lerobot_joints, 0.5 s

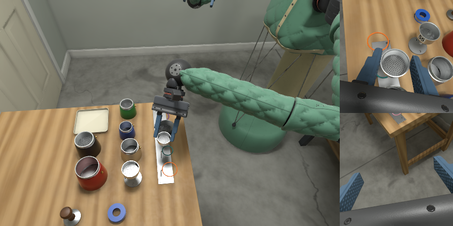R joints 47 30 -33 138 -116 87 14, 591 -5 278, 37 69 -61, 89 -45 3, 110. L joints 75 62 -79 102 -148 100 99, 835 567 135, 34 70 -63, 90 -43 0, 44. Torso joints 622. Camera 903 950 757, -13 -60 -79, -98 18 3
{"right_j1.pos": 47.5, "right_j2.pos": 30.1, "right_j3.pos": -33.0, "right_j4.pos": 137.7, "right_j5.pos": -115.6, "right_j6.pos": 86.8, "right_j7.pos": 13.8, "right_grip.pos": 100, "left_j1.pos": 75.0, "left_j2.pos": 62.4, "left_j3.pos": -79.1, "left_j4.pos": 102.1, "left_j5.pos": -147.7, "left_j6.pos": 99.5, "left_j7.pos": 99.4, "left_grip.pos": 40, "t1.pos": 622.0}

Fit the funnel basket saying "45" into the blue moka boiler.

{"right_j1.pos": 47.5, "right_j2.pos": 30.0, "right_j3.pos": -33.1, "right_j4.pos": 137.6, "right_j5.pos": -115.6, "right_j6.pos": 86.9, "right_j7.pos": 13.9, "right_grip.pos": 100, "left_j1.pos": 76.0, "left_j2.pos": 56.7, "left_j3.pos": -79.1, "left_j4.pos": 98.0, "left_j5.pos": -149.1, "left_j6.pos": 89.0, "left_j7.pos": 88.5, "left_grip.pos": 36, "t1.pos": 621.9}
